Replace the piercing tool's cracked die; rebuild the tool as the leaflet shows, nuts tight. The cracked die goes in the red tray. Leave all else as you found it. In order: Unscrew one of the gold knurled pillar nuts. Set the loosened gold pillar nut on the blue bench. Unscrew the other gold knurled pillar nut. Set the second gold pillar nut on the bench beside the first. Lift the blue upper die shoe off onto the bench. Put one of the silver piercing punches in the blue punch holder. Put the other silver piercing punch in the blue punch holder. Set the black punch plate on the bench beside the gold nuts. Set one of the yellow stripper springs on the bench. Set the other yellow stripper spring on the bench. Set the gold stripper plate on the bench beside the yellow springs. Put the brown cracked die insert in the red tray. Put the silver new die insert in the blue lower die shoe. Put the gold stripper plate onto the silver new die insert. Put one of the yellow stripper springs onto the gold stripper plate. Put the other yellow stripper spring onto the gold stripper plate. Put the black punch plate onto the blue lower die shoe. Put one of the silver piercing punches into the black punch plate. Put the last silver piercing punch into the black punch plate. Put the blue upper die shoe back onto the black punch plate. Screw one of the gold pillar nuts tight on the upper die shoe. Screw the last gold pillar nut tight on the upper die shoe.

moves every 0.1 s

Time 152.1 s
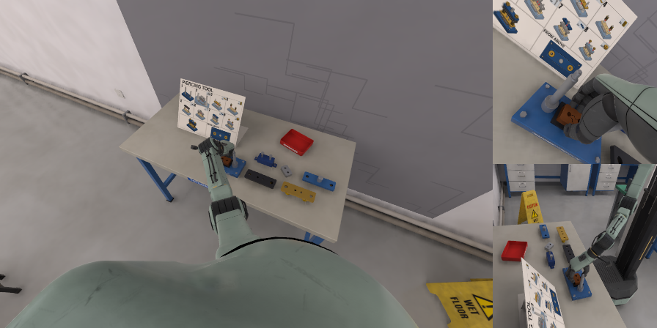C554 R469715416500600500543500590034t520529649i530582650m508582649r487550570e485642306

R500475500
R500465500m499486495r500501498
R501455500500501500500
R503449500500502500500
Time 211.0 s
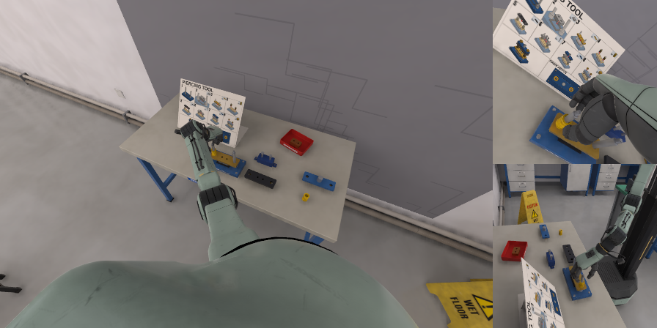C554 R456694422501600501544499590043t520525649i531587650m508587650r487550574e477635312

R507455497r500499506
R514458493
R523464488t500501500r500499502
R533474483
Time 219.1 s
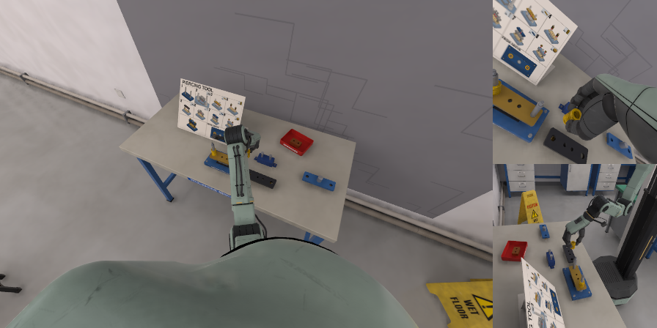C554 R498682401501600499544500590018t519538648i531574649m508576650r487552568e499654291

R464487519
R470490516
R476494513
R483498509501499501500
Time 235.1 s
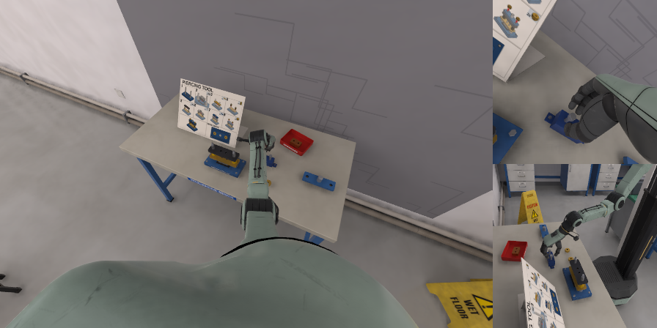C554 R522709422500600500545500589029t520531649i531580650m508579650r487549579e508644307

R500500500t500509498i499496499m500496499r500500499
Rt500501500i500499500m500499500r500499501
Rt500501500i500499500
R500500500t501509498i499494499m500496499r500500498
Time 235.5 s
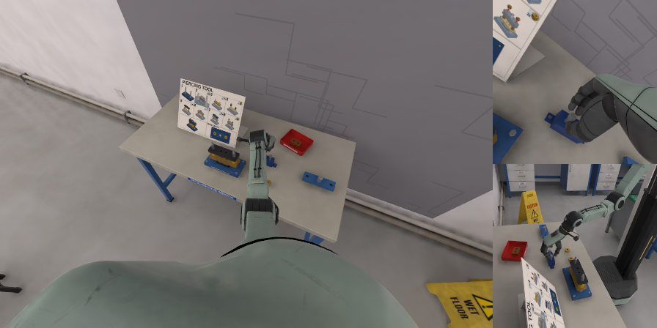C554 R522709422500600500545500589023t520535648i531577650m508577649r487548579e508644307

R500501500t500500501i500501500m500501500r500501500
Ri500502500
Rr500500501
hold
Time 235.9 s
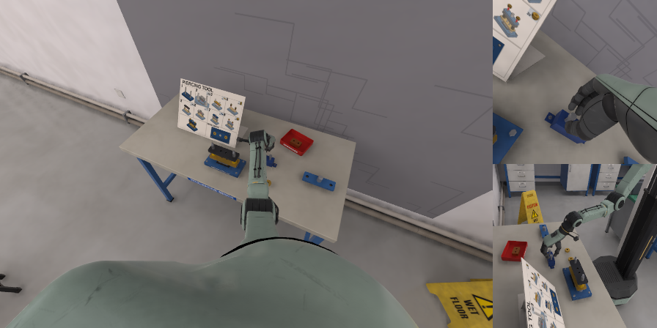C554 R522709422500600500545500589024t520535649i531578650m508578649r487549579e508644307

hold
hold
Rt500505499i500497500m500497500
Rt500507499i500496500m500496500
Ri500496500m500496500
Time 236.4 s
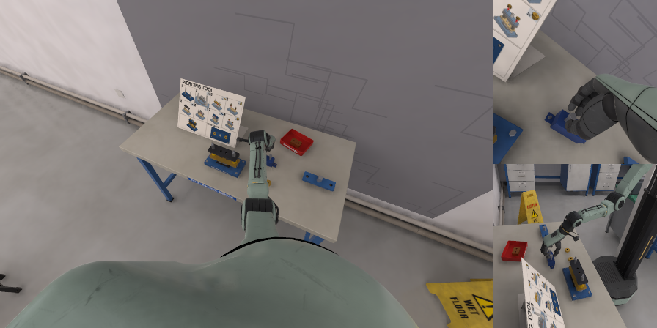C554 R522709422500600500545500589017t520539648i531575650m508575649r487549579e508644307

Rt500504500i500496500m500496500
Rt500502500i500496500m500496500
Rt500502500i500495500m500496500
Rt500503500i500495500m500496500
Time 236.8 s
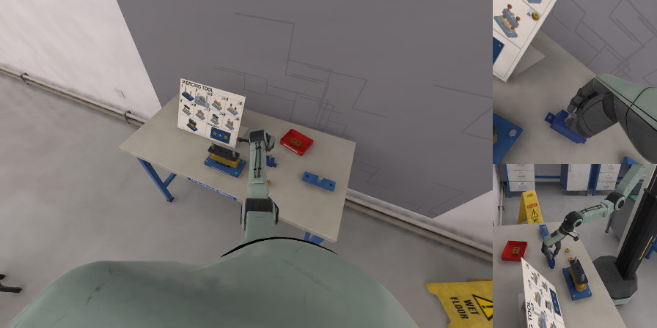C554 R522709422500600500545500589010t520541649i531571650m508571650r487549579e508644307

Rt500499500i500495500m500501500
Rt500503499i500499499m500499499
Rt501510497i499497498m500496498r500500498
Rt501513496i499497498m500495498r500500496
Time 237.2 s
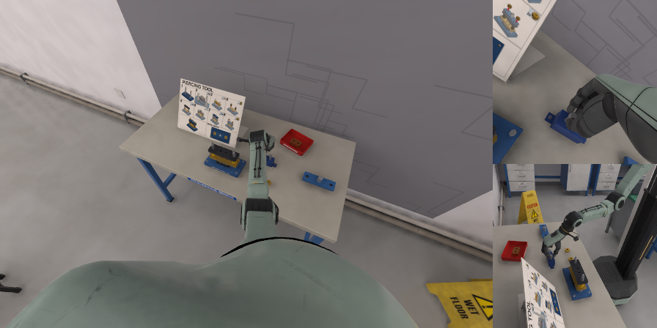C554 R522709422500600500545500589008t520543648i531570650m508570649r487549578e508644307

Rt501511497
Ri499495498r500500497
R500496500m499495498r500500497
R500491500t501510497i499494498r500500497
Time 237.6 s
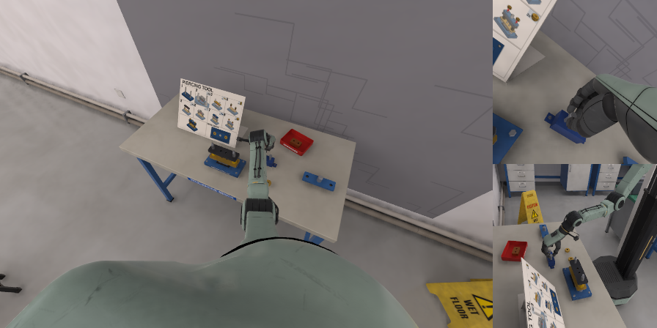C554 R522708422500600500545500589007t520543648i531570649m508570649r487549574e508644307

R500485500t501511497r500500497
R500479500m500495498r500501497
R499473500r500501497
R499470500t501511496i498493498m500494498r500501497
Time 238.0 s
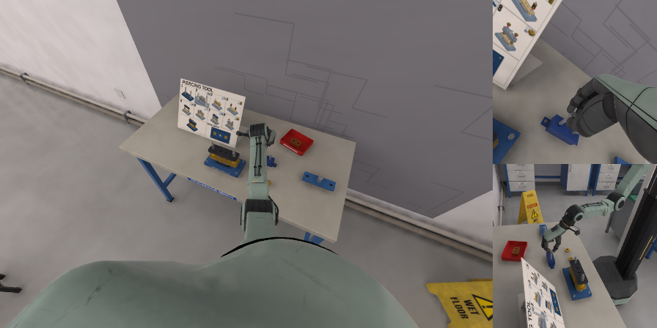C554 R521698422500600500545500589007t520544648i531570649m508570649r487550570e507644306

R494469500t501512496
R486469499t502514495i498492497m500493497r500501498
R474472498500499500500r499502499
R461477497
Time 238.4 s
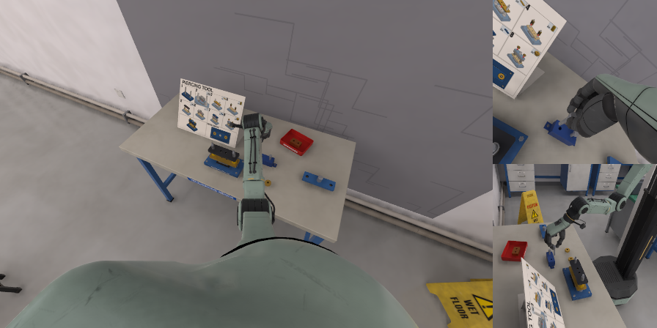C554 R513685421500600501544499590006t520544648i531569649m508569649r486551568e505644307

R453483496
R450488496
R449492496
R449494496
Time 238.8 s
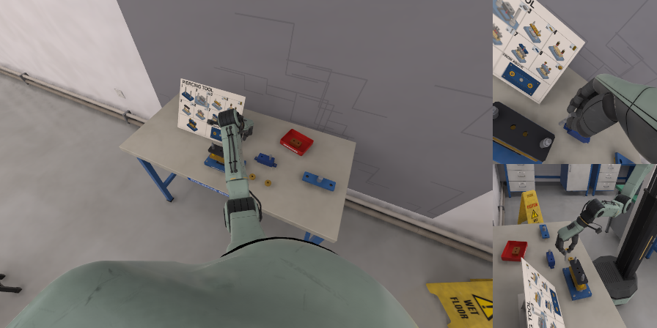C554 R490680419500600501544499590006t520544648i531569649m508569649r486552568e495643307

R451496496
R454496496
R460497497
R468500498
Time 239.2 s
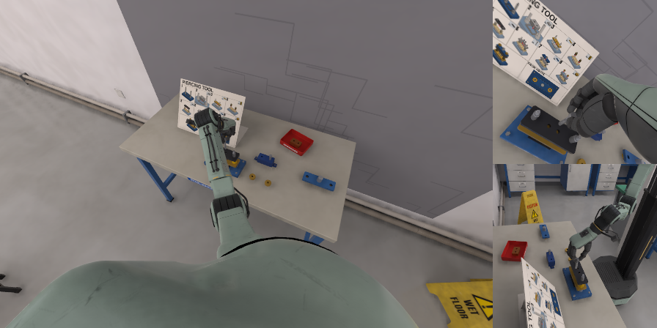C554 R471679418500600500544499590006t520544648i531569649m508569649r486552568e486641308

R479503498
R489506499499499501500
R495506500
hold
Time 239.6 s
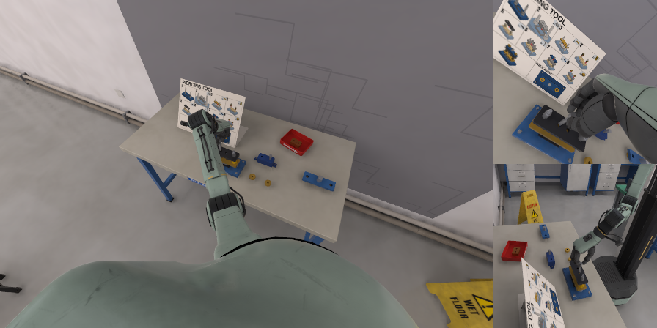C554 R466681418500600499543501590006t520544648i531569649m508569649r486552568e483640308

R500500499501500500500
hold
hold
R501502500500500499500
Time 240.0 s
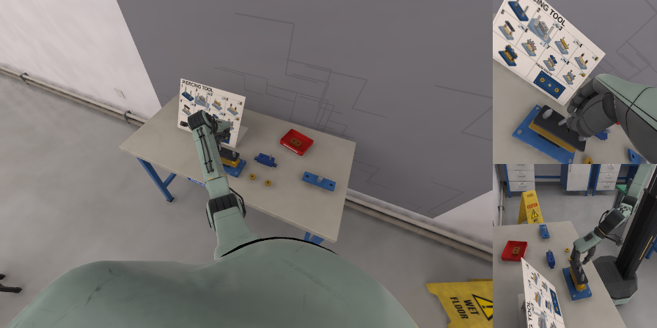C554 R466681418500600500543500590006t520544648i531569649m508569649r486552568e483641308

R501504500500500498500
R500504499
R499503499
R500503500
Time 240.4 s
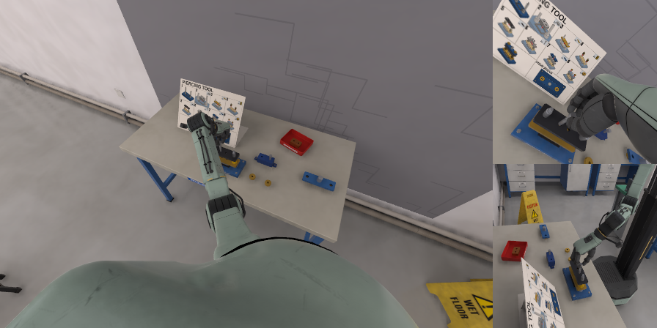C554 R466683417502600500543499590006t520544648i531569649m508569649r486552568e483641307

R500503500
R501502500
hold
hold
hold
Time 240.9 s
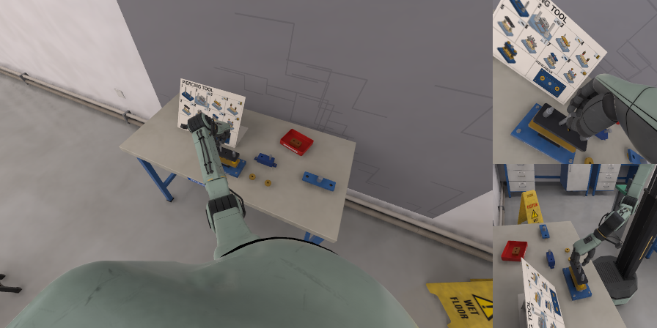C554 R467684418502600500543499590006t520544648i531569649m508569649r486552568e483641307

R500504499
R500509500
R500513500
R500515500t500514496i499492498
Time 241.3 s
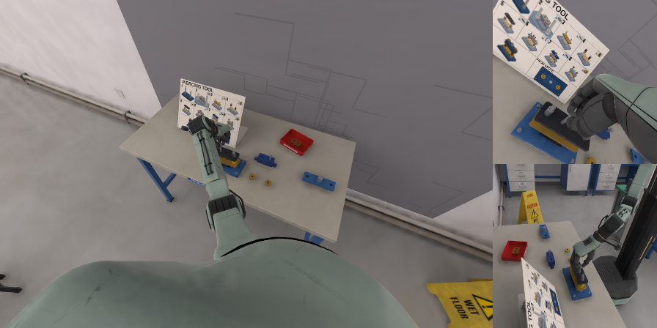C554 R466688418502600500543499590006t520544648i531569649m508569649r486552568e483641307

R500517499
R500515500501500501500
R500511500
R500508500
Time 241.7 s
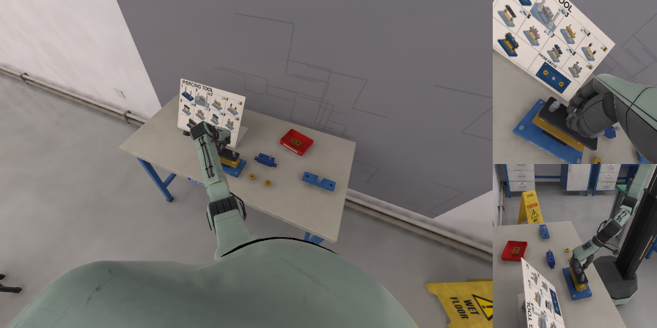C554 R466694417501600501543499590006t519544648i531569650m508569649r486552568e484642306

R500506500
R500505500
hold
hold
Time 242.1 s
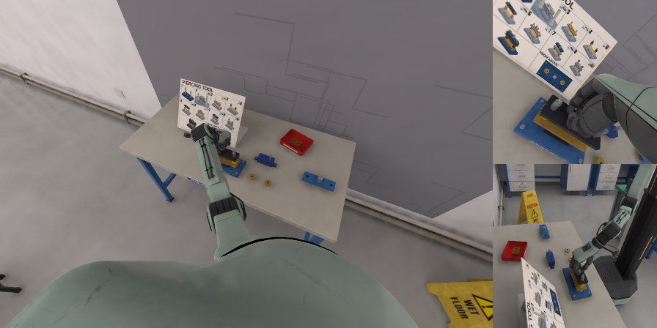C554 R466696418501600501543499590006t519543648i531569650m508569649r486552568e484642306

hold
Rt501507498i499497499m500497499
Rt500501500i500499500m500499500
Rt500499500i500501500m500501500
hold
Rt500499500i500501500m500501500
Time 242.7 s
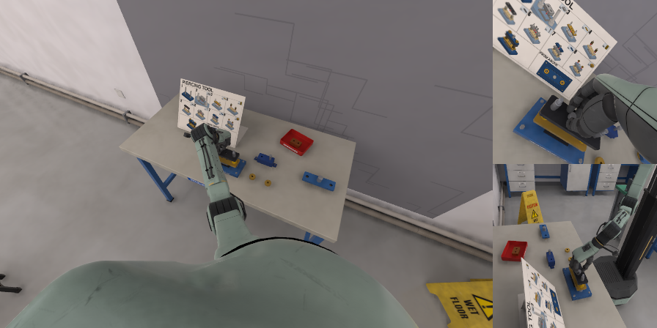C554 R466696418501600501543499590010t519541649i532570650m508570650r486552568e484642306

Ri500501500m500501500
R500495500t500495500i500506500m500505500r500500501
R501488500t500492500i499508500m500509500r500498505
R502479500m500507500r501497508
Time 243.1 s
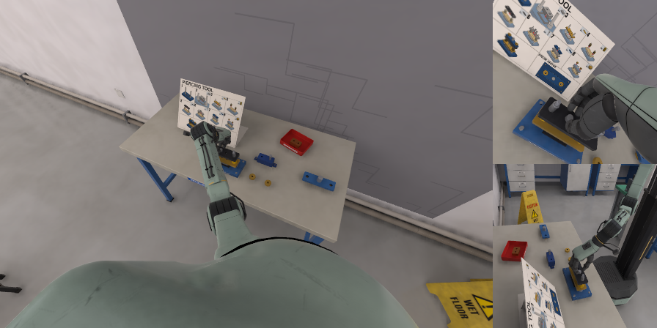C554 R467693418501600501543499590022t519536649i531577650m508577650r486551571e484642306

R505473500t500497500m500503500r501497508
R514475500r500499506
R524481500r500500504
R537490500
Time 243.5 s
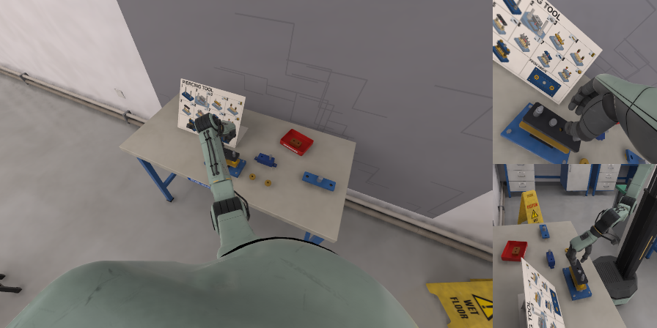C554 R473683418501600501543498590025t519534649i531578650m508578650r486549578e486643306

R546497500
R550505499
R551509500
R551511499
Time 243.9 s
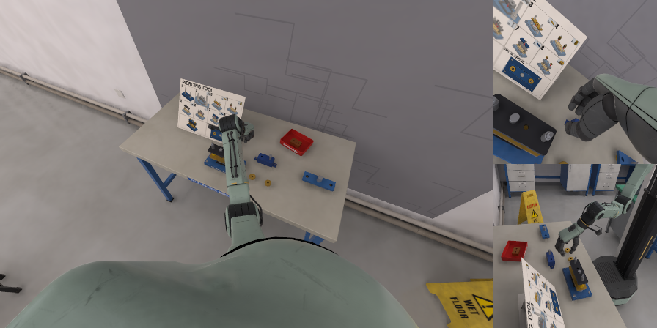C554 R497685417501600501543499590025t519534649i531578650m508578650r487549579e496646304

R551511499499501500500
R551512500
R550513500
R546513500
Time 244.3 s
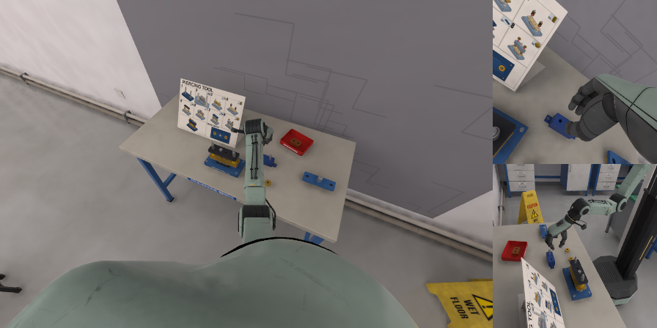C554 R519691417500600500544500590025t519534649i531578650m508578650r487549579e505647303

R541512499
R532514499
R522515500
R512514500
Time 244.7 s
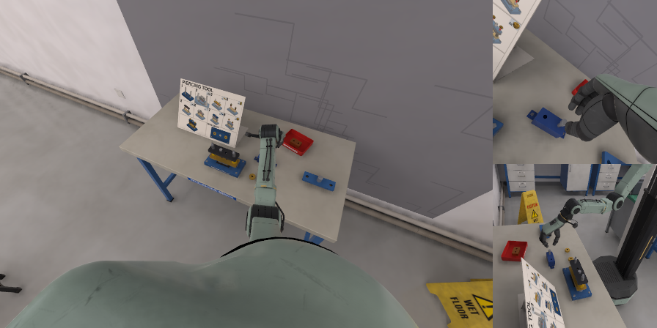C554 R532697417500600500544500590025t519534649i531578650m508578650r487549579e511647303

R504510500
R501505499
hold
R500500500
hold
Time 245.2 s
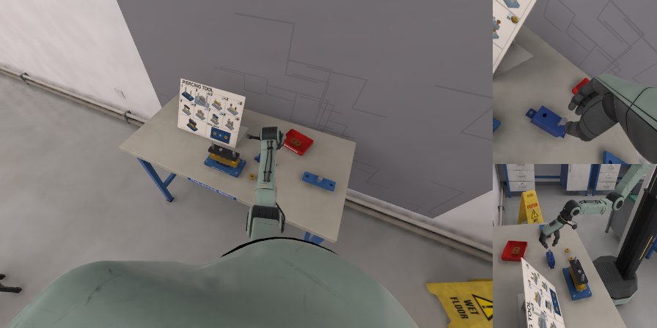C554 R532699417501600500544500590025t519534649i531578650m508578650r487549579e512647302

R500501500
R500505500
R500511500
R500517501
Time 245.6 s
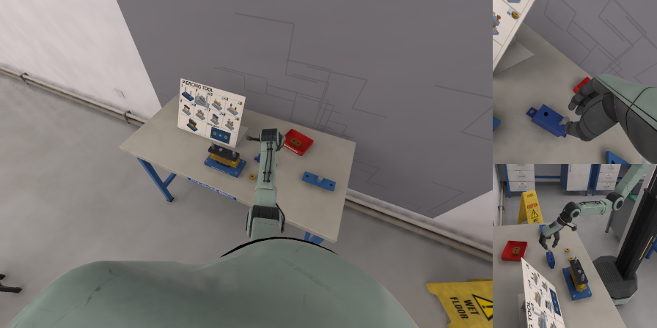C554 R532703417501600500544500590025t519534649i531578650m508578650r487549579e512647302

R500520501
R500517500
R500511499
hold
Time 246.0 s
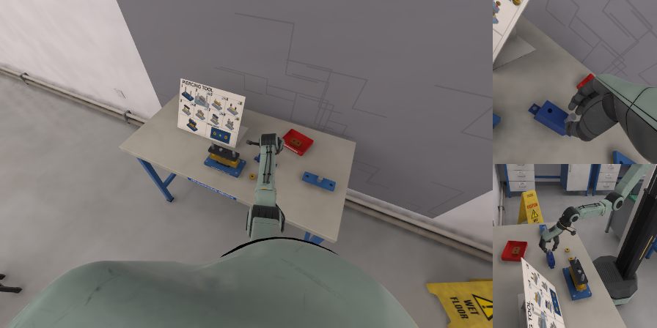C554 R532709417501600500544500590025t519534649i531578650m508578650r487549579e512647302

hold
R500500500
hold
Rt500502500i500498500m500499500
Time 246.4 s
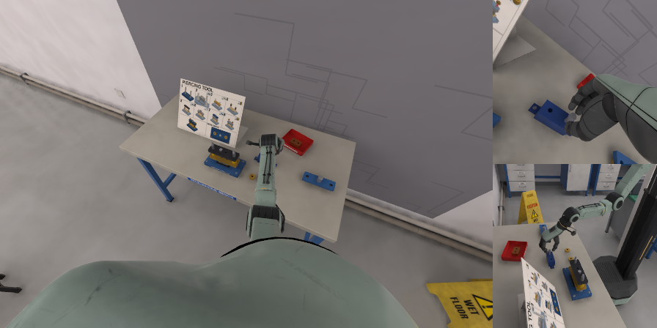C554 R532709417501600500544500590025t519534649i531578650m508578650r487549579e512647302

Rt500506500i500494500m500496500
Rm500496500
Rt500505500i500494500m500495500
Rt500505500i500494500m500495500
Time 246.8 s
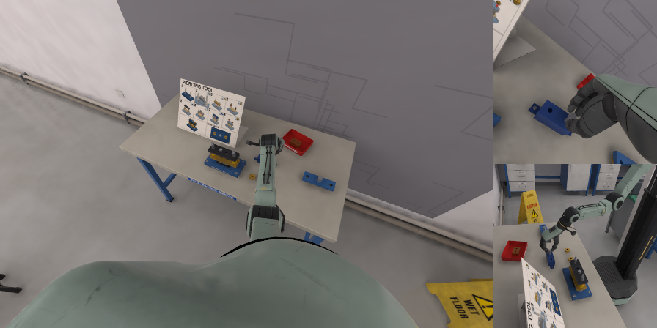C554 R532709417501600500544500590013t519540649i531572650m508573650r487549579e512647302

Rt500505500i500494500m500495500
Rt500500499i500494499m500495500
Rt501502499i500498499m500499500
Rt501509497i499496498m500498498r500500499
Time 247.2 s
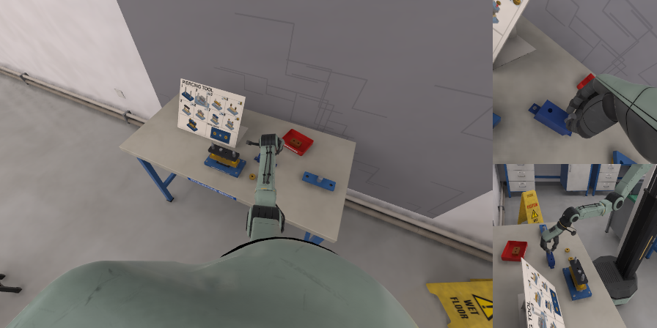C554 R532709417501600500544500590009t519540649i531568650m508570650r487549579e512647302

Rt502517496i499495498m500496498r500500496
Rt502519494i498492497m499494497
Rm499493497r500500496
Rt502516495i498491497r500500497
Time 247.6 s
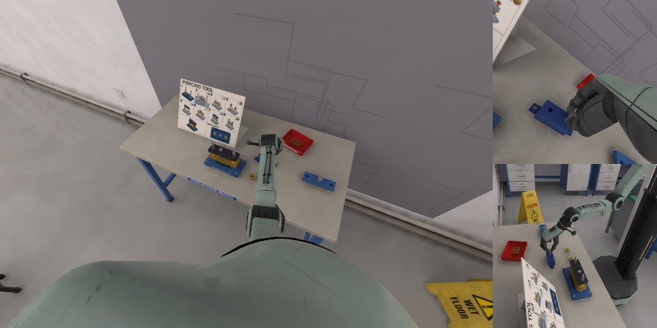C554 R532709417501600500544500590006t519544648i531568650m508570649r487549575e512647302

Rr500500497
Rr500501497
R501498500
R501493500r500501497
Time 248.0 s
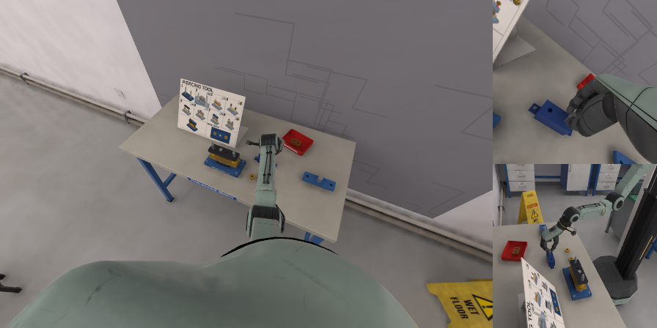C554 R532709417501600500544500590006t519544648i531567650m508570649r487550571e512647302

R500487500
R500481500r500501497
R500475500500500501500
R499470500
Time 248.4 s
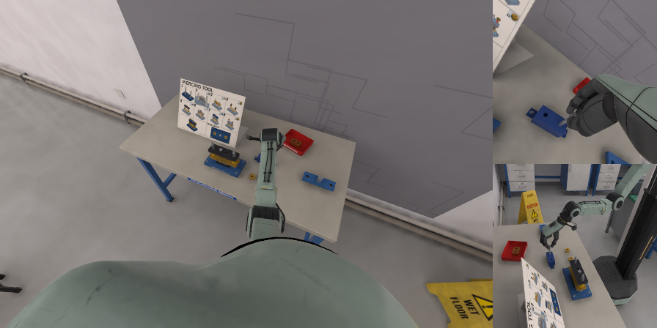C554 R532701417500600500544500590005t519544648i531567650m508570649r487551568e512647302

R497466500
R488462500
R477461499
R465464498
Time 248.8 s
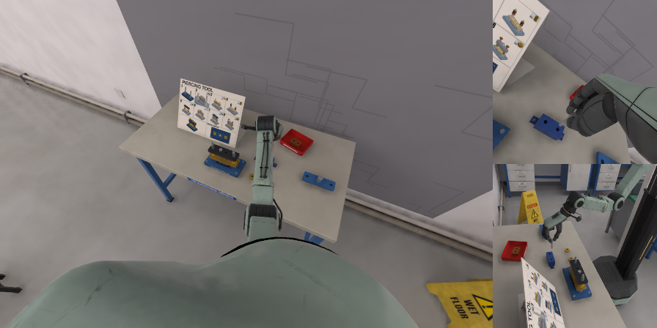C554 R525683416500600501544499590005t519544648i531567650m508570649r487551568e510647303

R457469498
R452474498
R450478498
R449481498
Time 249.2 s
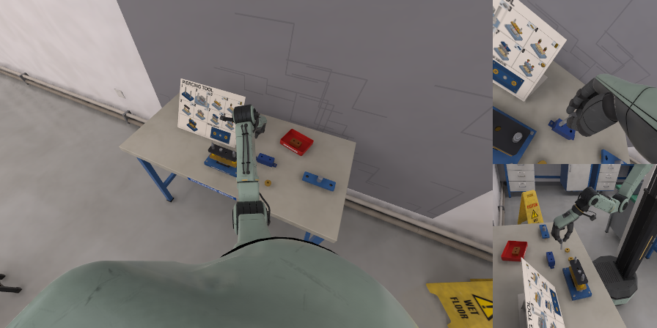C554 R504672416500600501544499590005t519544648i531567650m508570649r487551568e501645305

R448485498
R448491498
R450497498
R457507498
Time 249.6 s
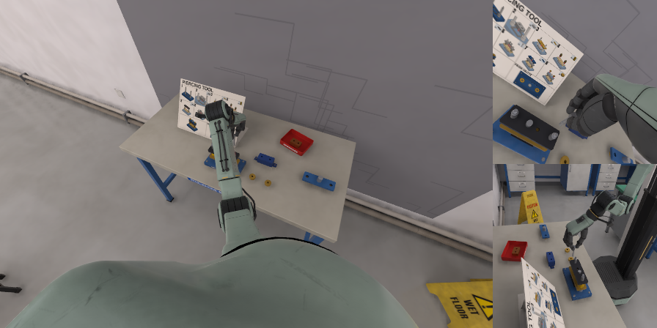C554 R482669415500600500544500590005t519544648i531567650m508570649r487551568e491643307

R467517498
R479522499500499500500
R489522499
R495519499t501515495m500492497r500501499
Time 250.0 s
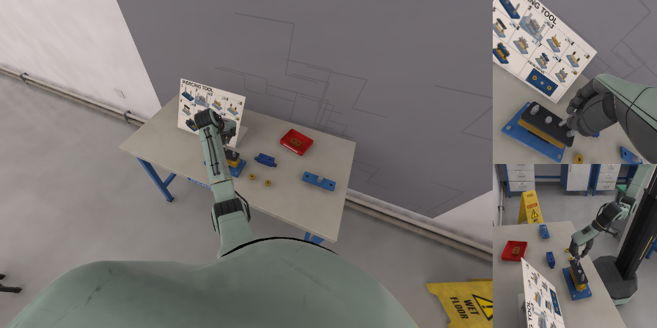C554 R473678414500600500544500590005t519544648i531567650m508570649r487551568e487643306

R499514499
R500507500
hold
hold
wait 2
